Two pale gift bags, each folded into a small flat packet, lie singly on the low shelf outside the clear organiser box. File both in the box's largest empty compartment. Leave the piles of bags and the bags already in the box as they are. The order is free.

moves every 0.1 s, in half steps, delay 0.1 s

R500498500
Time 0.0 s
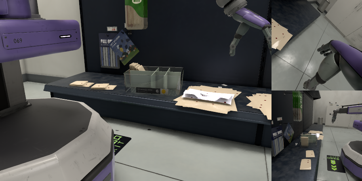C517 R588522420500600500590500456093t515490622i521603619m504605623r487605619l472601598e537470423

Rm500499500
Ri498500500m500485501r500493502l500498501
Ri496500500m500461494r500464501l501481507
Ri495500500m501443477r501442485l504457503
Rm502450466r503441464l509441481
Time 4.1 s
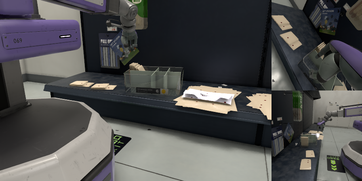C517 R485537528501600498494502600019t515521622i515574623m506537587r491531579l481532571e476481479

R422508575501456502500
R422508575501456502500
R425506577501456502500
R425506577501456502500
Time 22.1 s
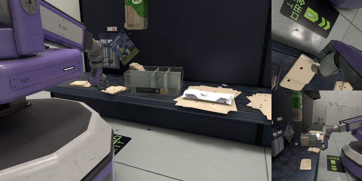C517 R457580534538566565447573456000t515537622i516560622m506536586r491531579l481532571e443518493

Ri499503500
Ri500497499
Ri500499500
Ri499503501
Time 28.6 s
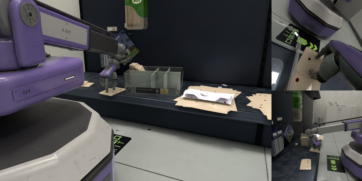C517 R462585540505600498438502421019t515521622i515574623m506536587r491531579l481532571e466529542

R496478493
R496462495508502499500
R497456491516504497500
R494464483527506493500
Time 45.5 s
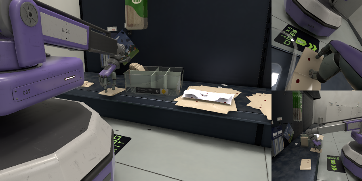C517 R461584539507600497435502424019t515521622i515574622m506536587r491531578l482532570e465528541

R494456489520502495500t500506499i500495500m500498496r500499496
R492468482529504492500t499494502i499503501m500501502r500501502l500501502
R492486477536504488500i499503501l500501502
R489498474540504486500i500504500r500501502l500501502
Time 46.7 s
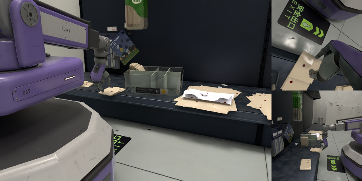C517 R457579531529579555441560445019t515521622i515574623m506536586r491532578l482532570e448516497

R490506478534496482500
R493502486521496487500
hold
R499498498
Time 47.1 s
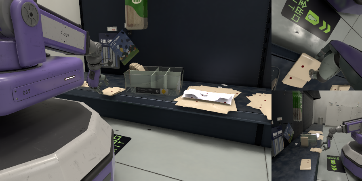C517 R455579527535561571451577458019t515521622i515574623m506536586r491532578l482532570e441519482

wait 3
R500500500
R500502500
hold
hold
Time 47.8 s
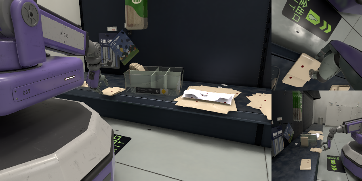C517 R455580527535561571451577458019t515521622i515574623m506536586r491532578l482532570e441520482

hold
R501514504
R506530511
R510534518
R515528520
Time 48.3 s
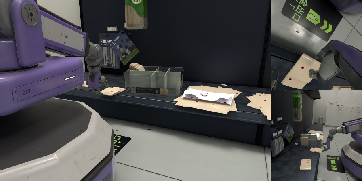C517 R456583528536561571451577458019t515521622i515574623m506536586r491532578l482532570e442523484

R515522520
R513518521
R510506516
R505494509t501503500i500495500
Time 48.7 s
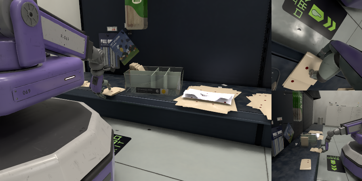C517 R458588532535561571451577458019t515521622i515574623m506536586r491532578l482532570e444526488

R503482503t500506500i500492500
R503476501i500492499
R503472501t500506499i500493499
R501470502t500505500
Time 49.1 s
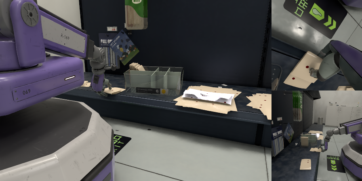C517 R459585533535561571451577458010t515526622i515567623m506536586r491532578l482532570e445525489

R501470502t500504500i500499500
R501472502t500504500
R503478501t500505500
R503484501t500505500i500499500
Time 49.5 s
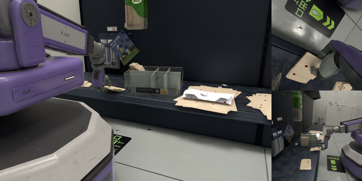C517 R459580534535561571451577458004t515531622i516564622m506536586r491532578l482532570e445520489

R501490502t500505500
Rt500504500i500497500
R500498500t500504500i501496499
Rt500504500i501495499
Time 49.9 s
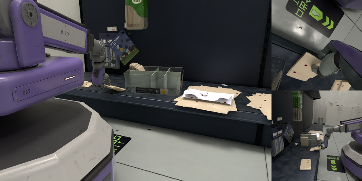C517 R460578534535561571451577458000t515537622i516563622m506536586r491532578l482532570e445519489

Rt500505500
Ri499504501
Rt499506499i499504501
Rt500507499i500501500
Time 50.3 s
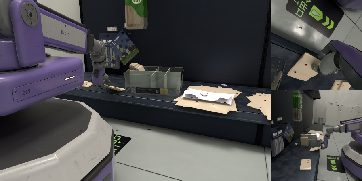C517 R460578534535561571451577458000t516540623i516560622m506537587r491532578l482532570e445519489

Ri501496499
Rt499507499i500497500m500499500
Ri499503501
Ri499503500
Ri500499500
Ri500499500
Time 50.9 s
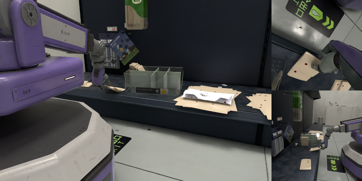C517 R460578534535561571451577458000t516542624i516563622m506538588r491532578l482532570e445519489

Ri500501500
Ri500499500
Ri501495499
hold
Rt499504498
hold
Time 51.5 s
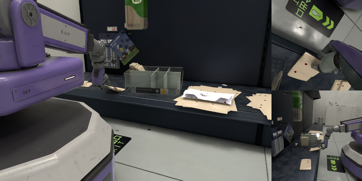C517 R460578534535561571451577458000t516542624i516560622m506538588r491532578l482532570e445519489

Rt499504498i499503501
Rt499503498
Ri500501500
Rt499502499i501496500
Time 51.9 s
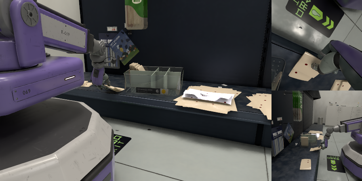C517 R460578534535561571451577458000t516541623i516563622m506537587r491532578l482532570e445519489

Ri500497499
Rt499501499i500501500
Rt499502499i500499500
Ri501495499
Rt499501499
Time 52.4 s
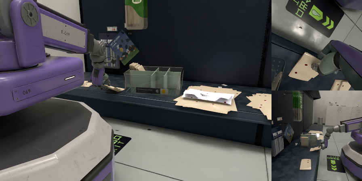C517 R460578534535561571451577458000t516540623i516561622m506537587r491532578l482532570e445519489

hold
Ri500496499
Ri500496499
Rt499501499
Ri501496499
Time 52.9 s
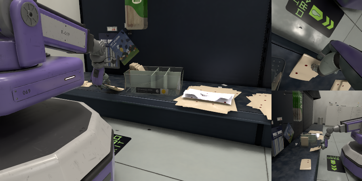C517 R460578534535561571451577458000t516539623i517557621m506536587r491532578l482532570e445519489

Ri501496499
Ri501496499
hold
Ri500496499
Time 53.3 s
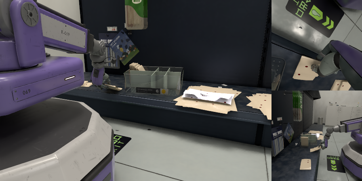C517 R460578534535561571451577458000t515537623i517555621m506536587r491532578l482532570e445519489

Rt500502500
Ri501496499
Ri501496499
Rt500503499i501496499
Ri500496499
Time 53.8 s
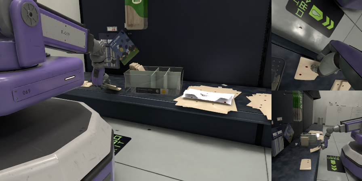C517 R460578534535561571451577458000t515536623i518553620m506536587r491532578l482532570e445519489

Rt500506498i500498499
Rt501518493i502486495m500499498r500499497l501500499
Rt504532483i506472485m500498496r500499496l501500497
Rt507543471i509460473r500499496l502499496
Rt508545469i510459471m501498496r500499496l502499496
Rm501498496r500499496l502500496
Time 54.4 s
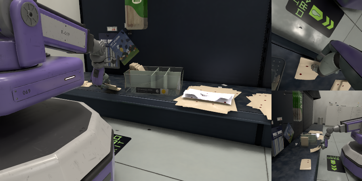C517 R460578534535561571451577458000t515538623i517553620m506535584r492531575l483531566e445519489

Rm500498496r500499496l501499496
Ri510459470m500498496r500499496l501499496
Rt508545468m500498496r500499496l500499496
Rm501498496r500499496
Rm501499496r500499496
